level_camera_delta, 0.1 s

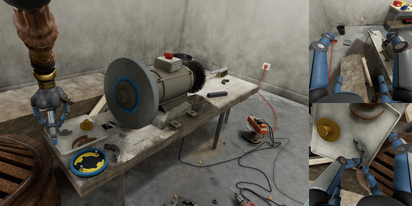R -389 537 725, -1 100 1, -92 0 -39, 10, tips 0 -15 179, 115 0 177, 1 14 178, -116 0 177. L -653 -147 1238, 75 50 44, 66 -66 -37, 195, tips 0 110 179, 110 0 179, 0 -110 179, -110 0 179. Base. Camera 579, 4 48 88, 100 -8 0

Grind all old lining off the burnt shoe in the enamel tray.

R506500496500522500490t500508495i500500500m499487493r500500500 L500500500 B500500500
